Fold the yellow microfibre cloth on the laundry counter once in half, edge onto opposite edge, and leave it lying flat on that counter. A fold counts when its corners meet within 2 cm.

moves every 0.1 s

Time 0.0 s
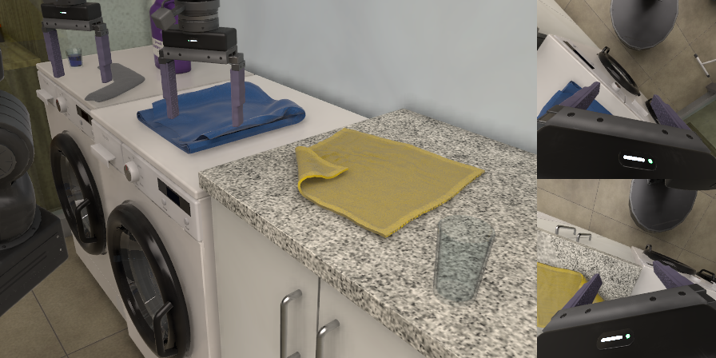C527 R474582464500600500406500533110e414494407 L402581527500600500406500533110e333501479

R499499499500500500460 L499499499
R501499500501501500460
R505500500502503500460
R513501500504506501500
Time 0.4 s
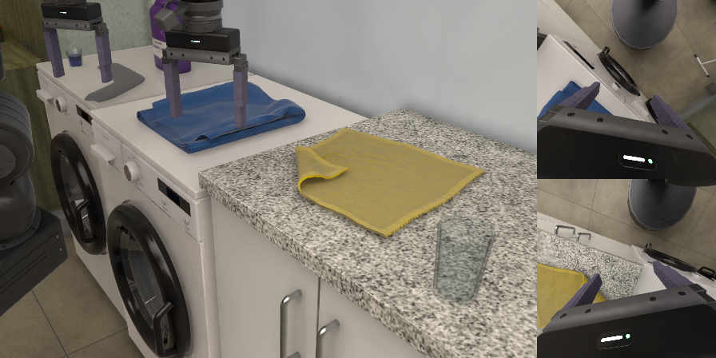C527 R476582464499600502407499536106e414494408 L402581527500600500406500533110e333501479

R522503501506509502500
R529504501508511503460
R532504502509512504460
R535505502509513504461
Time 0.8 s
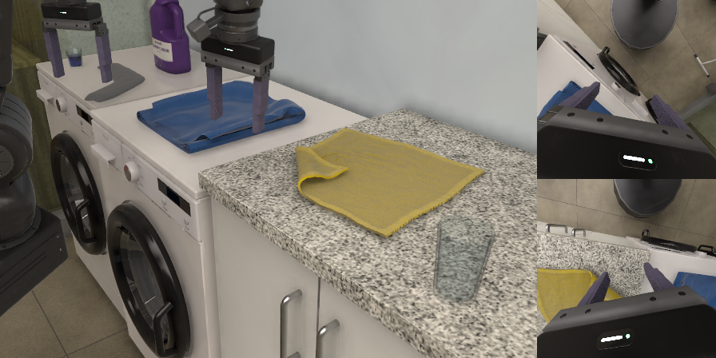C527 R489584465495599514415488551070e422495410 L402581527500600500406500533110e333501479

R536506502509513504500
R537507502509513505500
R538509502509513505500
R539511503509513505500
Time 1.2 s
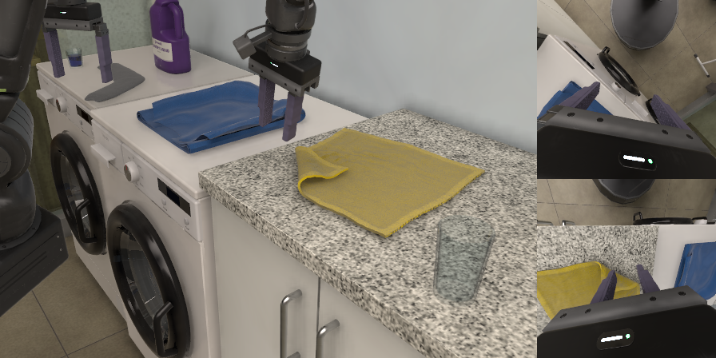C527 R507588466491595529428474565044e436500415 L402581527500600500406500533110e333501479

R539512503509513506500
R540514503508512506500 L498499500
R541516502508512506500
R536516502507510506500
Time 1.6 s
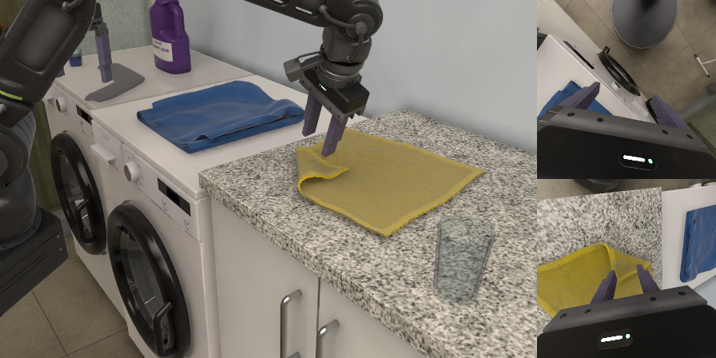C527 R523594468488591540443460572044e452510419 L402581527500600500406500533110e333501479

R530513502506508505500
R521509501504506503500
R512505501503504502500
R506502500
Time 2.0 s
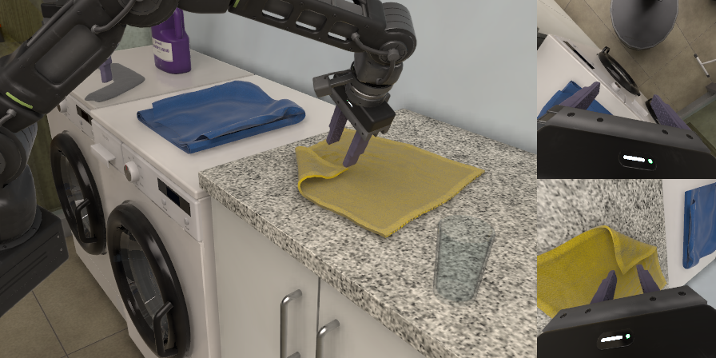C527 R534599468486587548453452574044e462519421 L402581527500600500406500533110e333501479

hold
hold
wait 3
R498498500
R497497500
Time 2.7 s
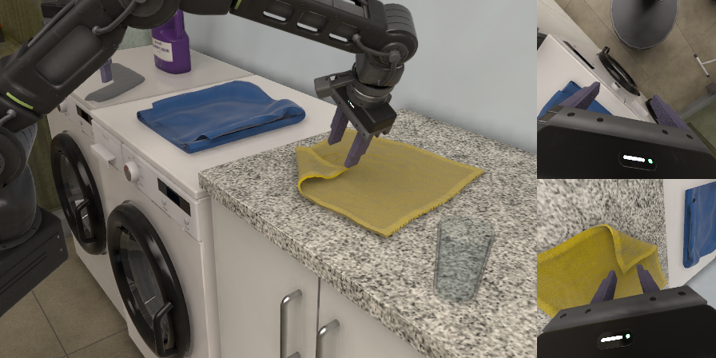C527 R534599468486587548453452574044e462519421 L402581527500600500406500533110e333501479

hold
hold
R499500499500500500488
R499500500498500499500
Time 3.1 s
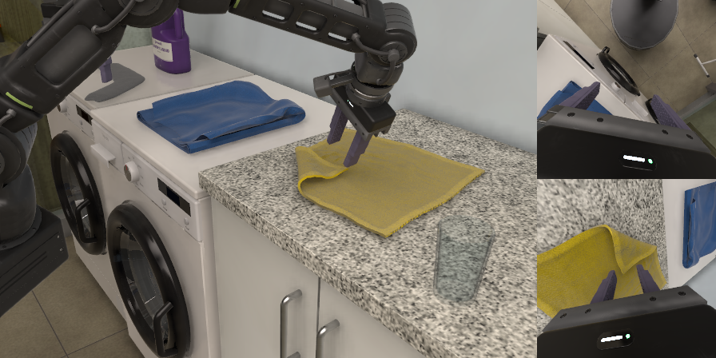C527 R534599468486587547453452574044e462519421 L402581527500600500406500533110e333501479

R499501501495499497500
R498504503492498495500
R497506503489497493500
R498507503488496492500
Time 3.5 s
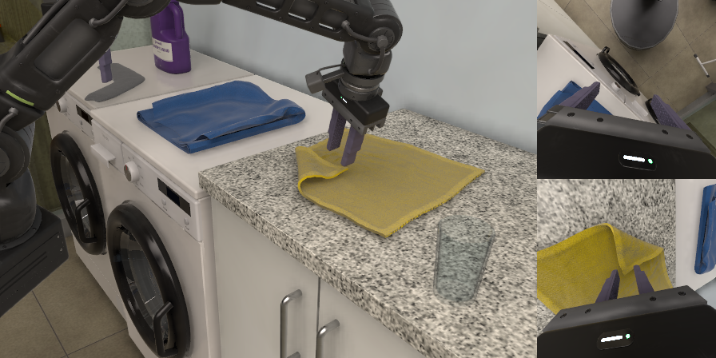C527 R533602470492593535446467577032e460517423 L402581527500600500406500533110e333501479

R498508504487496492500
R498511505487497493500
R498513505488497493500
R498514503491497495500
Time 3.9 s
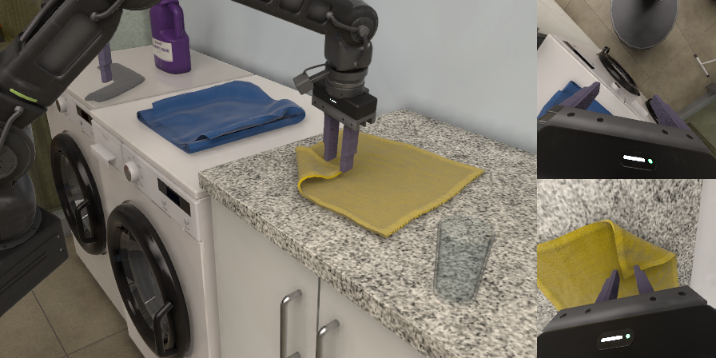C527 R533607472500598518440485579032e458515428 L402581527500600500406500533110e333501479

R498513502493498496500
R499510501
R499506501498499499500
hold
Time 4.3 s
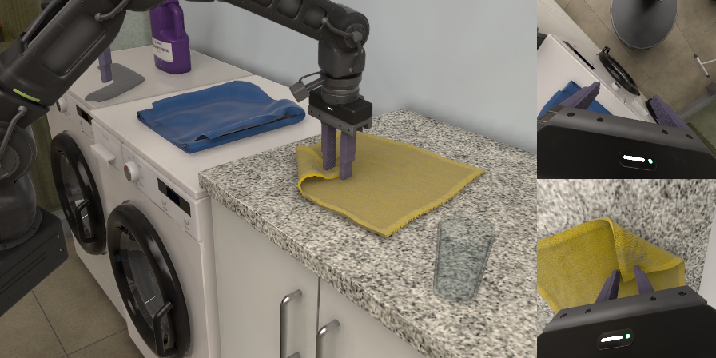C527 R533612473503599511438493578032e458516431 L402581527500600500406500533110e333501479

hold
hold
R497499501500500500492
R496499502500500500484
R496499503
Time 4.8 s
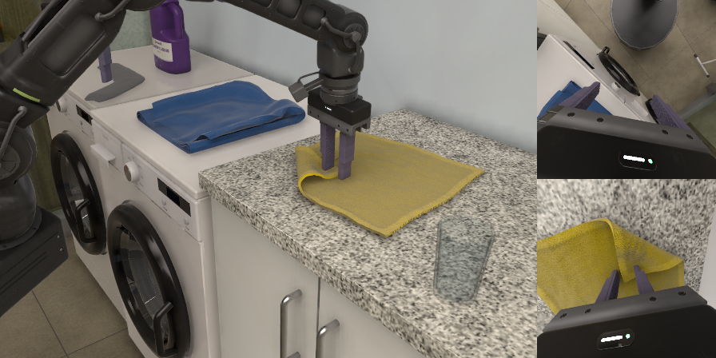C527 R532612473503599511438493578032e458516431 L402581527500600500406500533110e333501479

R496499503501500500477
R496499503
R497499502500500499490
R497499502500500499492
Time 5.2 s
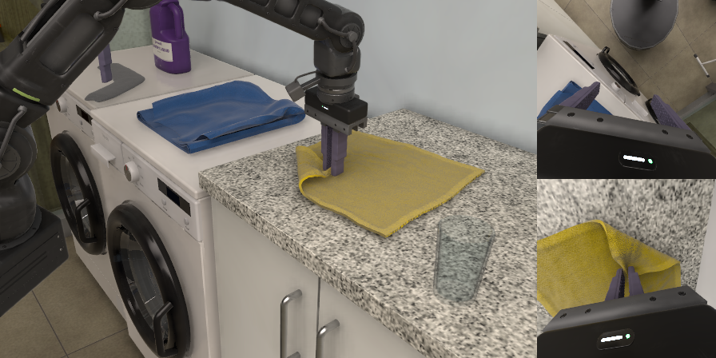C527 R531612475503599512438493578011e457515431 L402581527500600500406500533110e333501479

hold
R498499500
R498499500500500500495
hold
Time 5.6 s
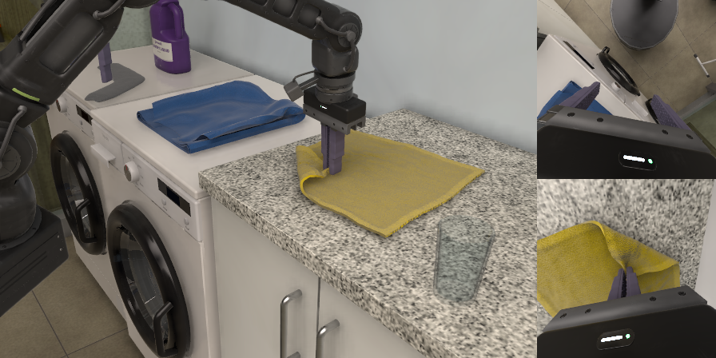C527 R531612475504599512438493578005e457515431 L402581527500600500406500533110e333501479

hold
R499499499
hold
R499499499500500500490
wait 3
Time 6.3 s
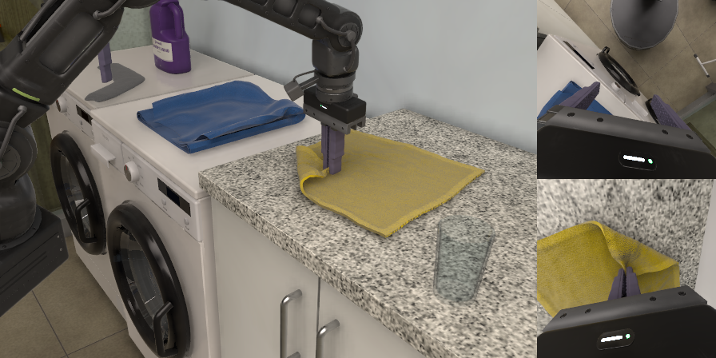C527 R531611475504599512438493578004e457515431 L402581527500600500406500533110e333501479

R497494500500498500500
R495488500500495499500
R492478500500489498500
R487471500500482498500
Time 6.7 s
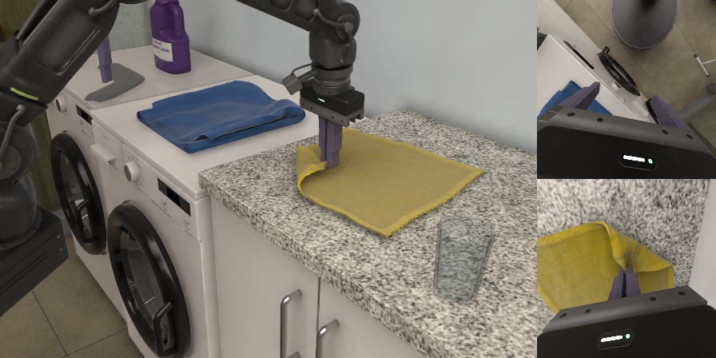C527 R529607476504599512431494572004e455513429 L402581527500600500406500533110e333501479

R483472501499477498500
R480476502499475497500
R477481501499475497500
R475485501498474497500
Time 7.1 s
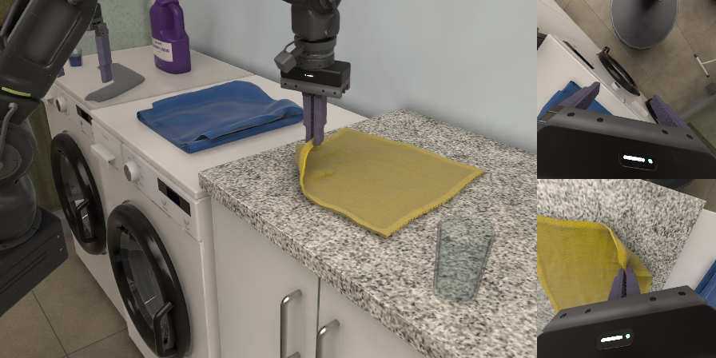C527 R521596476504599513410498543004e448507425 L402581527500600500406500533110e333501479

R475490501497474497500
R475495502497475497500
R475499502497475495500
R474503502497475494500
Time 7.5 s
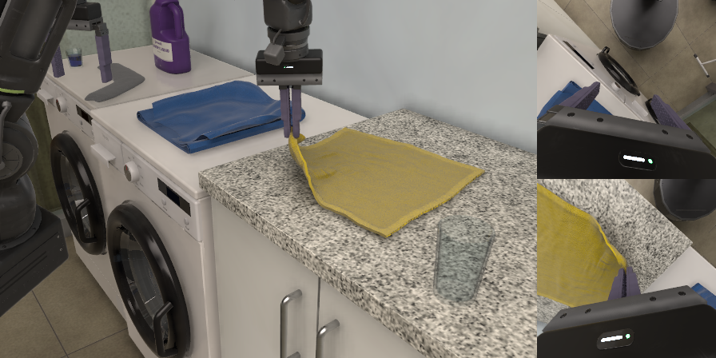C527 R512594477505599510401504510004e442503421 L402581527500600500406500533110e333501479

R474507501498476494500
R474510501498476493500
R474512501499475492500
R473514502500476492500
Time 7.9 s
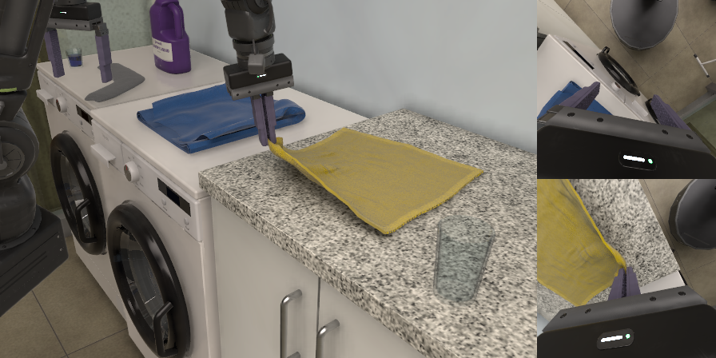C527 R499599478513599510407515468004e434499416 L402581527500600500406500533110e333501479

R472516502500477492500
R472516502501478492500
R474514501502481493500
R477511501502486495500
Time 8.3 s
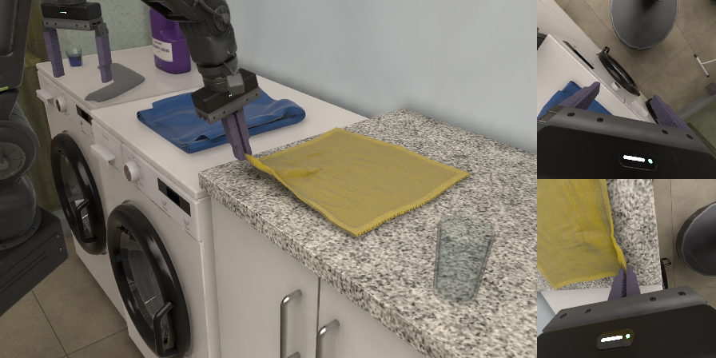C527 R488606479520596517424526440004e428497411 L402581527500600500406500533110e333501479

R483507501502491497500
R489504500501494498500
hold
R498500500
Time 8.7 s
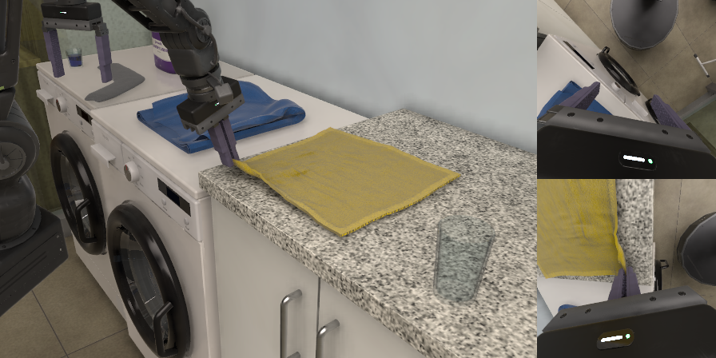C527 R483609479522595521432530433004e425496409 L402581527500600500406500533110e333501479

hold
hold
R499498499500500500526 L502500497499498499460
L506500494498496498460
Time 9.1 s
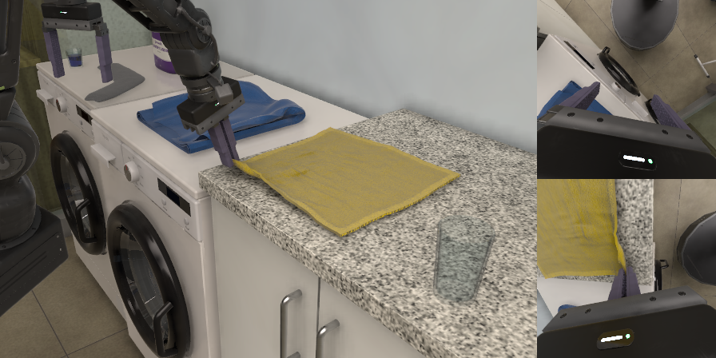C527 R483609479521596520431529433004e426496409 L403581526500600499405501532110e334501479

R497499497499500500500 L513500490497492497460
R495500496497500501500 L519501486495489496460
R492501494494501502500 L523501483494487495460
R489502491492502503500 L526501481493486495460
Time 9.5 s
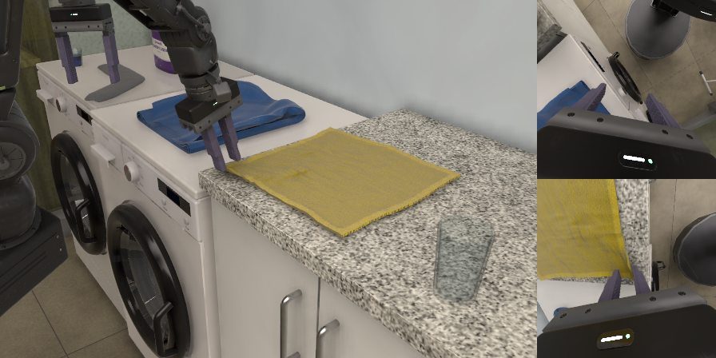C527 R482609478520596517431526433026e426497410 L409582522505600494402506520086e337502479

R487501488491502503500 L528502480492485495460
R486500487491502504500 L529502479492485496460
R487495485491501504500 L529502479492485496467
R491490483492501503500 L530503478491486496500
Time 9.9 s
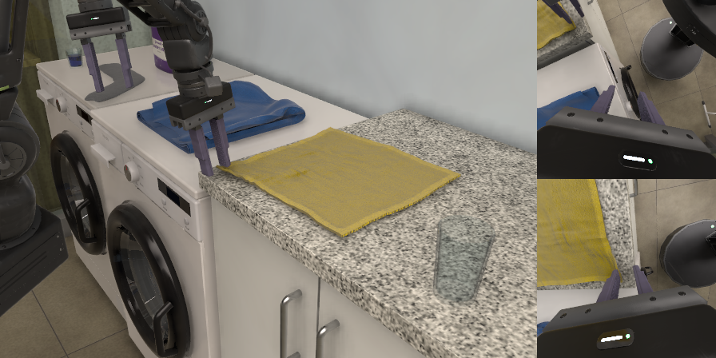C527 R477609473515599503428513432030e426497411 L422583513514598485401513496050e343505480

R502484478494501502500 L531504477491486496500
R513480473495501502500 L533505477491486497500
R524481468496501502500e494499498 L535505476491486497500
R533483466496501501500 L535507475490486498500
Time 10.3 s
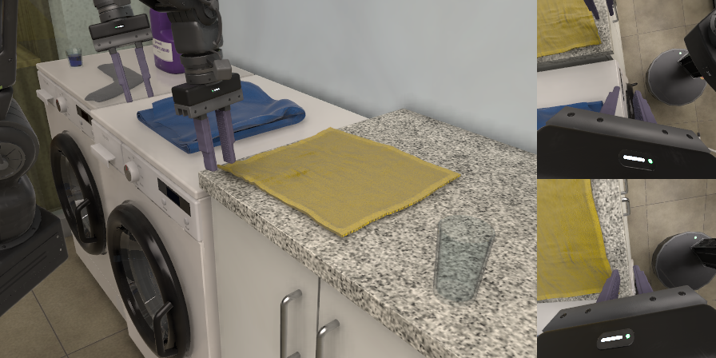C527 R481602461511599494427504432030e423496409 L439586502523594474406515470030e350509480

R538487465497501501500 L535508475490487498500
R541491465498500501500 L535509476491488498500
R542496465498500500500 L534510476491489498500
R542500465 L534512476492490498500
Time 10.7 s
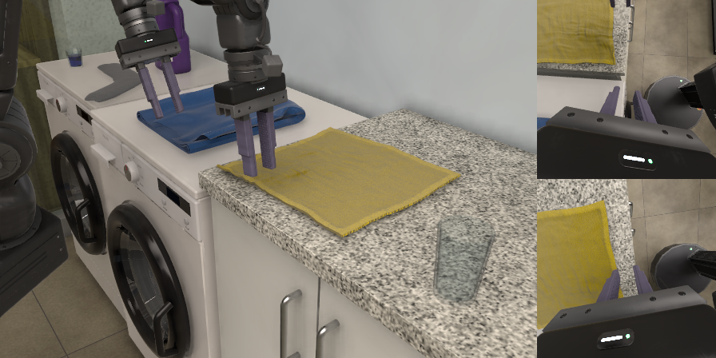C527 R500598446509599490426501433030e427497410 L455590491530589466414511451030e359516480

R541503465 L534514476492490499500
R541505465499500499500 L533515476492491499500
R538506468 L532515477493492499500
R533507472 L530515479494493499500
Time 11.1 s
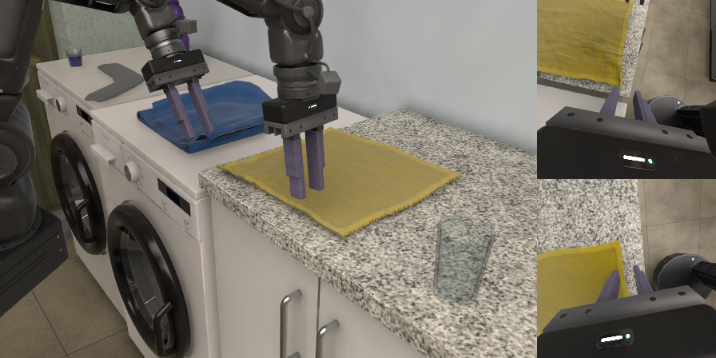C527 R518600431509599489426500433030e437500414 L471597481536584460421504438030e368525478

R526507477 L525513482495495500500
R519506482 L520510485496496500500
R512504489 L513507490497497499500
R507502493 L507503494
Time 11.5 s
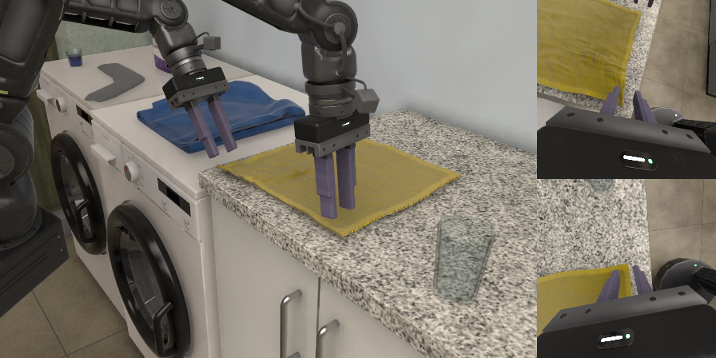C527 R527603423510599489426500433030e443504416 L480602475538582458425500433030e374534477

L502501497
hold
hold
hold
hold
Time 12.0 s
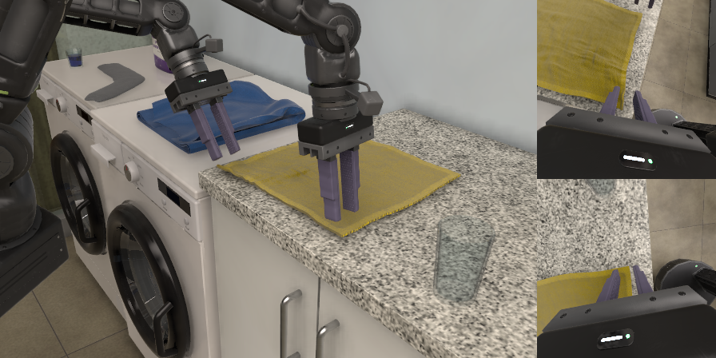C527 R529604422510599489426500433030e444504416 L481603474539582457426500433030e375535477

hold
R499499499 L498498499
L497498499
hold
hold
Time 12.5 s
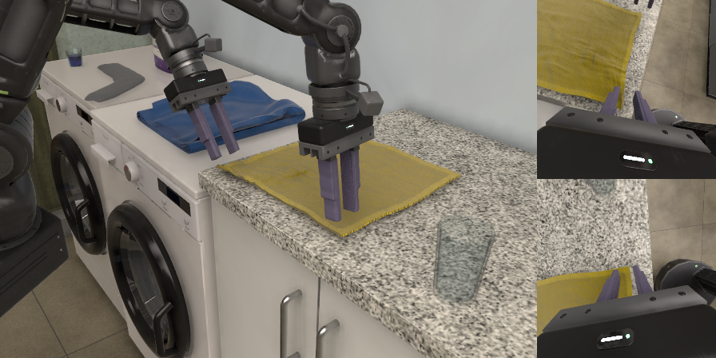C527 R529604422510599489426500433030e444504416 L481603474539582457426500433030e375534477

hold
R499503502 L500502503
R499507504500501500500 L501506506
R500511506 L501512508
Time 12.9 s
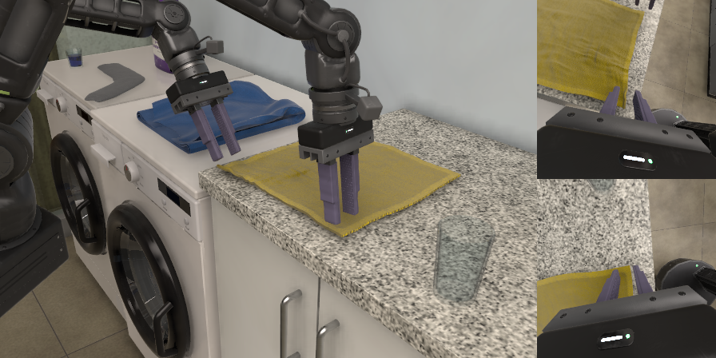C527 R529606423510599489426500433030e445505417 L482605476539582457426500433030e375536478

R500514506500501500500 L501516508
R500515504 L501515506
R499512502 L500513502
R499507500 L499507500
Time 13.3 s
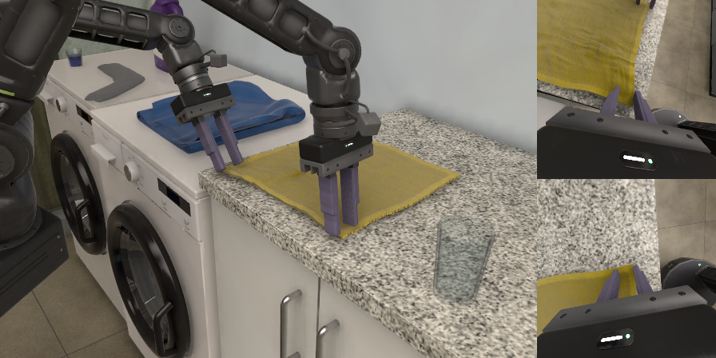C527 R529612425510599489425500434030e448506418 L483611478539582457426500433030e377541480

R498504499 L498504500500501500500
R498502499
L499502499500500500500
hold
hold
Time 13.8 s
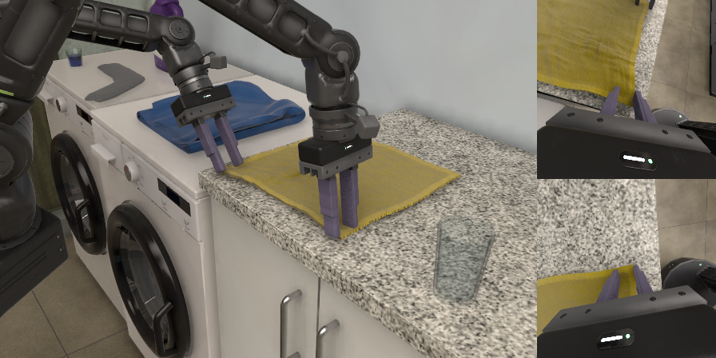C527 R529613425510599489425500434030e448507418 L483611478539581457425500434030e377542480

hold
R499502500 L498502500
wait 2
R499502500500500500490 L498503500500500501490
R500501500500500500490 L500503501500500501490
R501501501500500500490 L501503502500500500490
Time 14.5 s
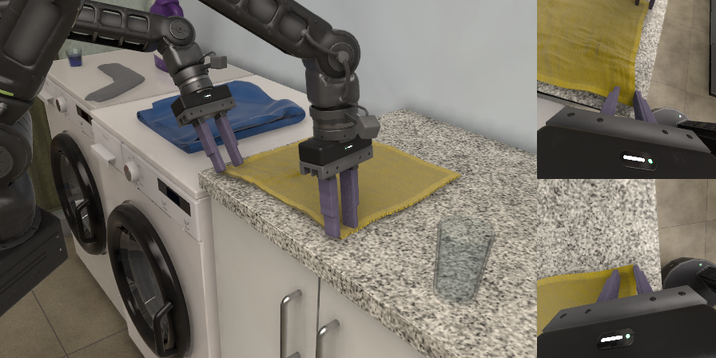C527 R529613425510599489425500434030e448507418 L483611478539581456425500434028e378543480

R502502503 L501503502500500500490
R502502502500500500490 L501503502500500501490
R502501502500500500490 L501503502
R501501502500500500493 L501503502500500500494
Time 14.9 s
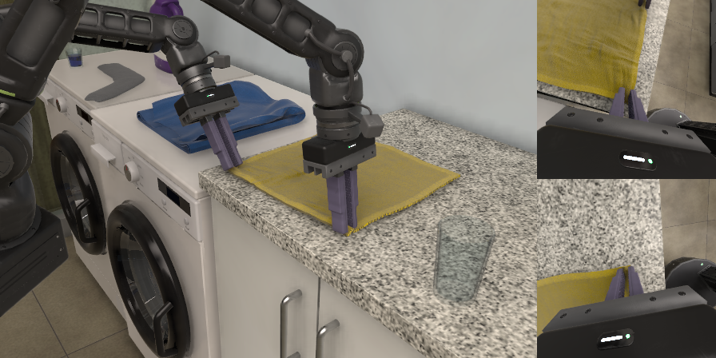C527 R531613426510599489425500434010e449508419 L484612479539581456425500434011e379546480

R501502502500500500495 L501504502501499500495
hold
R499501501 L499503501500500501500
hold
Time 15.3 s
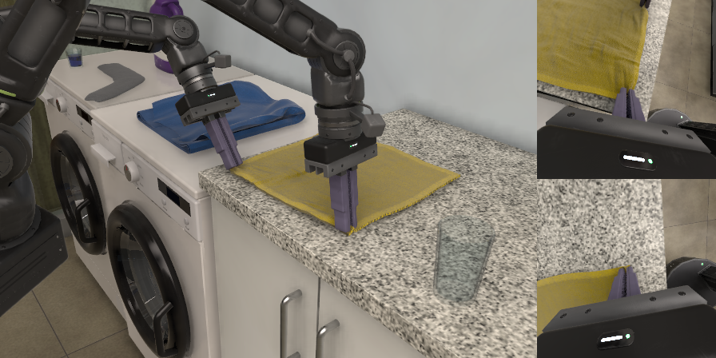C527 R531613427510599489425501434005e450508419 L485611480539581457425500433004e379548481

L499503501500500500490
R499501500500500500490 L498503500
hold
hold
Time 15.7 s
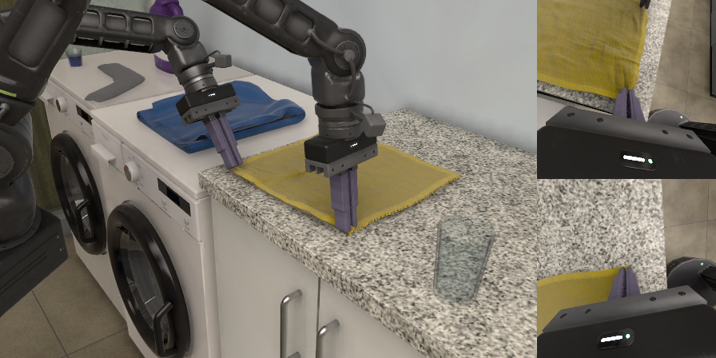C527 R531613427510599489425500434004e450508419 L485611480539581456425500433004e379548481

hold
hold
R498497499 L497499498
R496490497 L495492496501500501500
R493479493 L492481493
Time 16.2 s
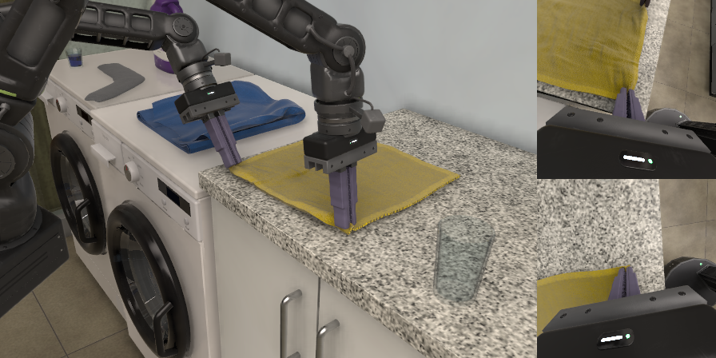C527 R531610426510599489425500434004e449507419 L484609479539581457425500433004e378545480

R490468489 L489470490
R486461485 L486462485
R484459482499500500500 L483460482
R481460479 L480461479
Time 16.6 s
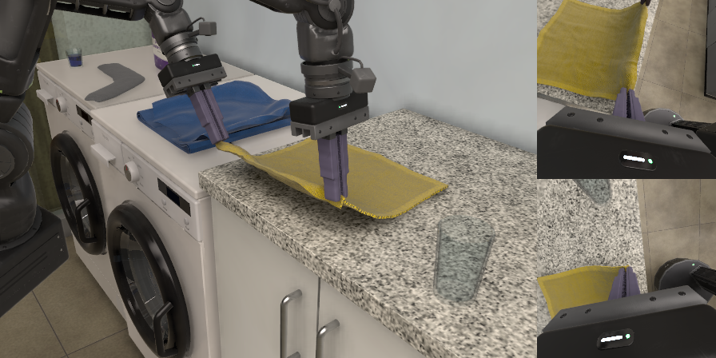C527 R525593419510599489425500434004e439501414 L478593473539581457426500433004e372530477

R479462478 L479464478500501501500
R480467478 L480468478
R483474481 L482474481
R487482486 L487482486
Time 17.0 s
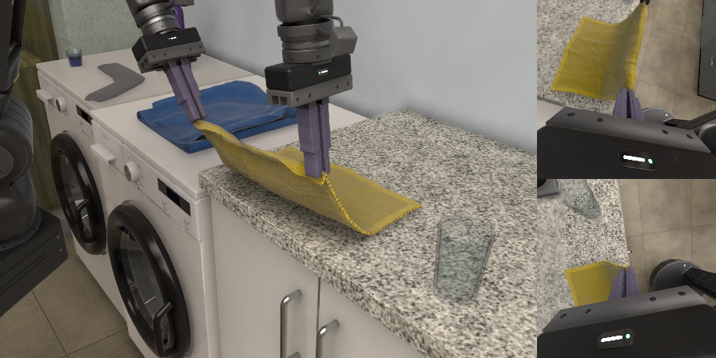C527 R517580411510599489425500434004e428497409 L470581464538582457425500434004e363517472

R492489491 L492489491
R496494496 L496495496
hold
L498499500
hold
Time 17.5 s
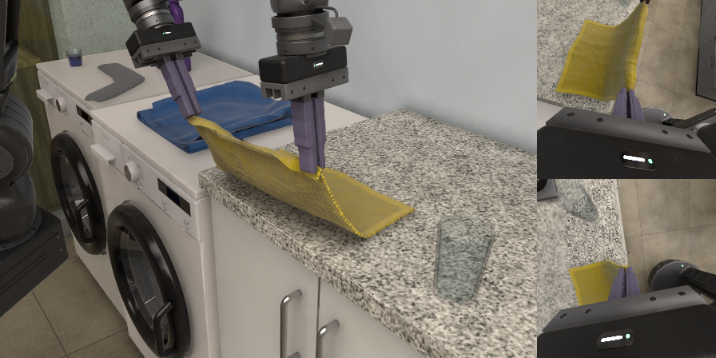C527 R516578409510599488425500434004e426497408 L469579462538582457425500434004e361515471

hold
hold
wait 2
R503500502501500499500 L503500502501500499500
R509501506 L509501506503500497500
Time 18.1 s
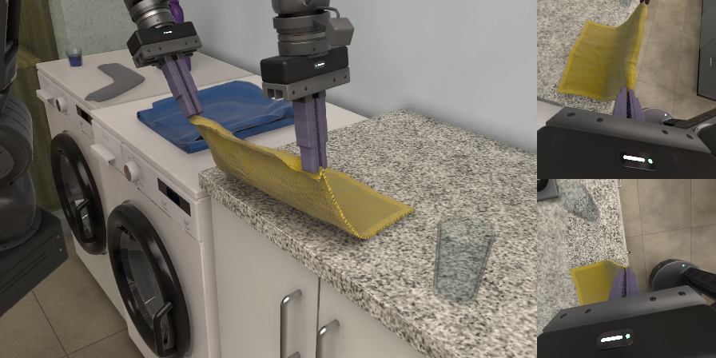C527 R517579410511599489425501434004e426497408 L470579463539582458425501434004e362515471

R518504512503500497500 L518503512505500494500
R526507518504500495500 L526505518506500491500
R529511521505500494500 L529511521508500489500
R528516523506500493500 L528516522510499488500
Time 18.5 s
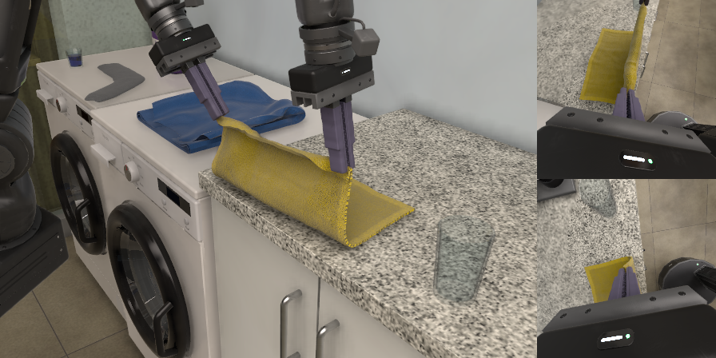C527 R527582417515599494425508434004e434499411 L480582470547581464426515435003e366520472

R524520521506500492500 L525521521511499488500
R522524520506500492500 L521525520511500488500
R520528519506500493500 L520525519510500488500
R519530518505500494500 L520523519509500489500
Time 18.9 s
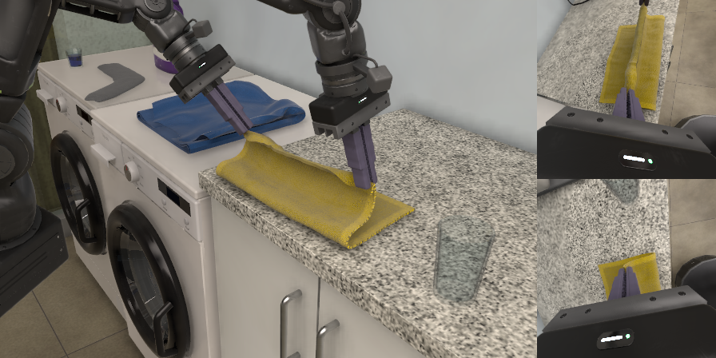C527 R539595427526597503427522436004e440502414 L492594480562575478431539439003e369524474

R519528517505500495500 L518521518508500491500
R517525515504500495500 L517520516506499493500
R514519512 L514516513504499495500
R510514510502500498500 L510513510503500497500
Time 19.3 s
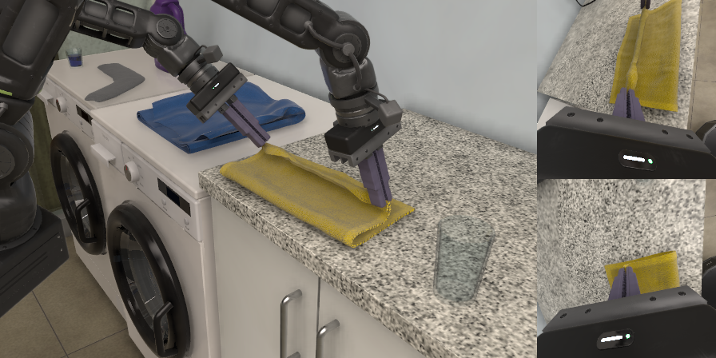C527 R546605434530595507428528437004e447506418 L500602487569571484435550443003e373531477

R507508507 L507508507502500498500
R504504504 L504505504
R501501502500500499500 L501502501500500499500
hold
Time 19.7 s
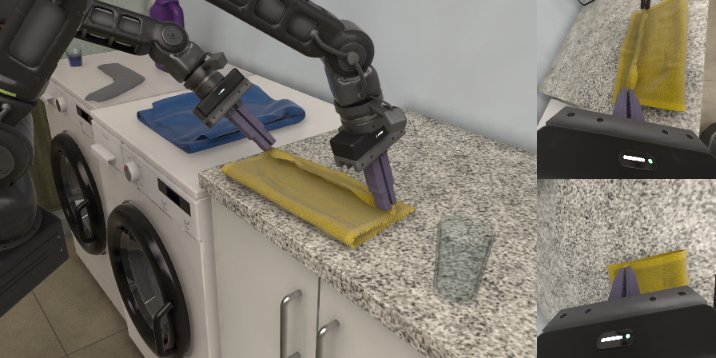C527 R548608436531595508428529437004e450508419 L502605488570570484436551443003e375535478

L498499500
hold
hold
R501498501
R502498503500500500540 L498499499501500500540
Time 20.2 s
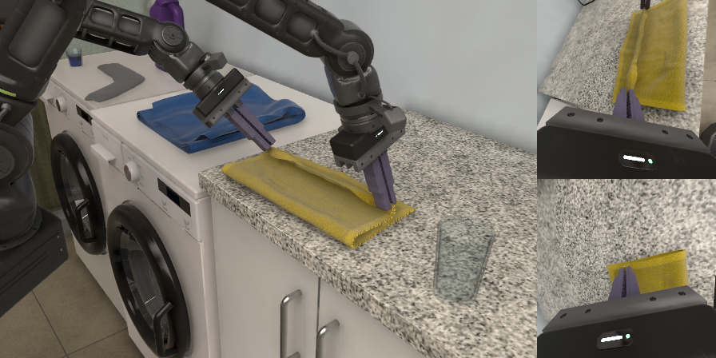C527 R549607436531595508428529437004e450508419 L502605489570570484436551443003e375535478

R501499503500500500540 L499499499501500500540
R500499500500500499540 L499498500500500499540
R499499499501499499539 L498499500500500499540
L498499499
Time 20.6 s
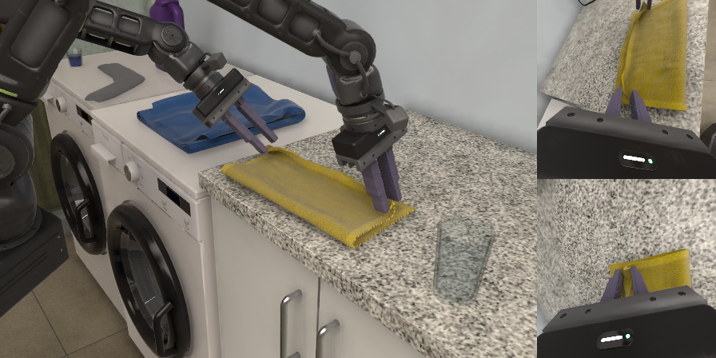C527 R549608436532594508429530437025e451509419 L501605489570570484436552443024e375535478

R499498500500500500500
hold
hold
L499499500
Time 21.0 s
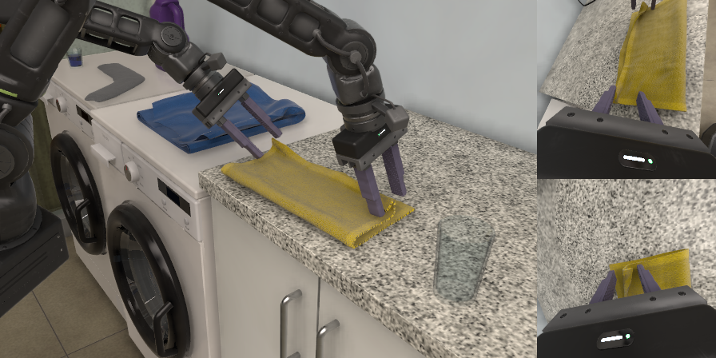C527 R549607437532595508429529436046e451509419 L502605488570570484436552443046e375535478

R501498501 L501498502
R504497504501500499500 L504498504501500499500
R506497507502500497500 L506498506502500498500
R508496508503500497500 L508496508503500497500
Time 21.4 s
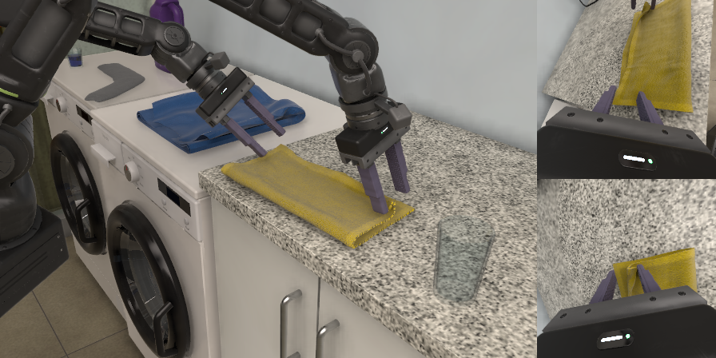C527 R551607438533594510429532437046e451509420 L504604490571569485437553444046e376537478

R509492509503500496500 L509492509504500496500
R510489509504500495500 L510489510504500495500
R511483510505500494500 L510485510504500494500
R511478509505500494539 L510479509505500494540
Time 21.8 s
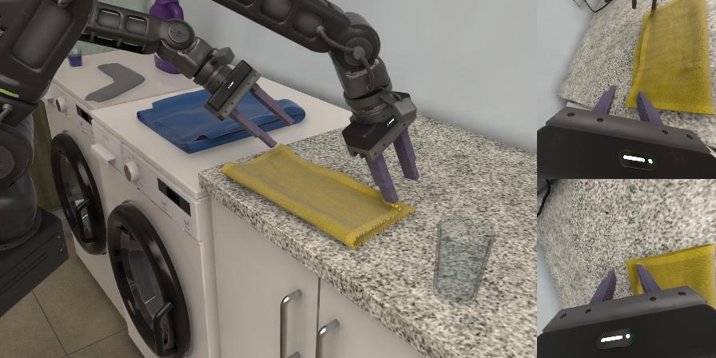C527 R556602443540591515432540439046e451509420 L509600495576565489440561447046e377540479

R507472506504500495500 L507472506505500495500
R502466502503500496500 L502466502503500496500
R494462496501500499500 L494462496500499499500
R486463489498500503500 L486463489498499502500
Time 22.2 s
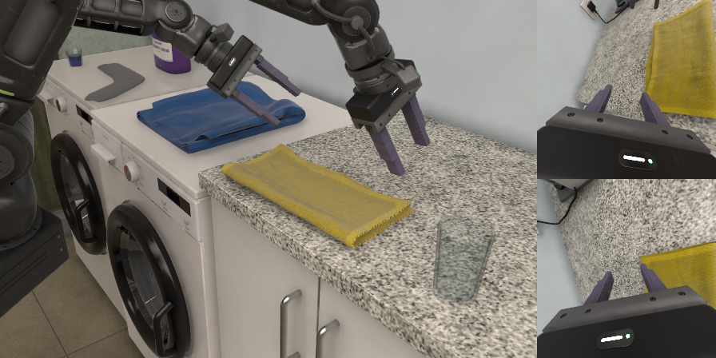C527 R558589444544588519434546441063e447506418 L510586496579561492444566450066e375536477

R479467482496500505500 L479466481496500505500
R475472479494500507500 L475472478494500507500
R478479481494500507500 L477479481494500506500
R484488486496500505500 L483488487496500505500
